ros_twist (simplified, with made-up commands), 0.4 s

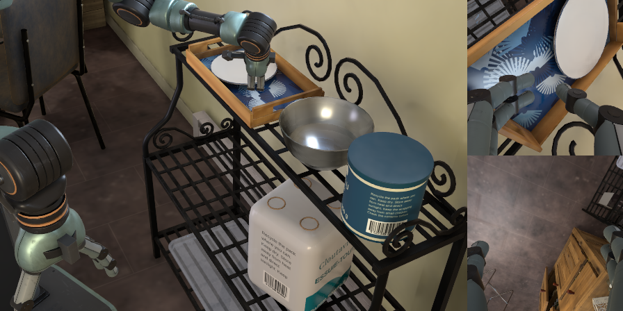R 657 -237 1125, 0 0 -100, 0 100 0, 126, tips 0 -75 146, 12 74 147, -12 74 147. L 389 586 982, -32 50 -80, -40 70 60, 24, tips 0 21 145, 12 -20 146, -12 -20 147. Camera 1145 -512 1771, -47 63 -62, 80 61 0

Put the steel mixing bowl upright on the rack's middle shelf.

right_twist: {linear: {x: 0.000, y: 0.000, z: 0.000}, angular: {x: 0.00, y: 0.00, z: 0.00}}
right_gripper: {position: 0.126}
right_thumb: {thumb_x: 0.000, thumb_y: 0.000, thumb_z: 0.000}
right_index: {index_x: 0.000, index_y: 0.000, index_z: 0.000}
right_middle: {middle_x: 0.000, middle_y: 0.000, middle_z: 0.000}
left_twist: {linear: {x: 0.097, y: -0.103, z: 0.052}, angular: {x: -0.03, y: -0.03, z: -0.64}}
left_gripper: {position: 0.024}
left_thumb: {thumb_x: 0.000, thumb_y: 0.000, thumb_z: 0.000}
left_index: {index_x: 0.000, index_y: 0.000, index_z: 0.000}
left_middle: {middle_x: 0.000, middle_y: 0.000, middle_z: 0.000}
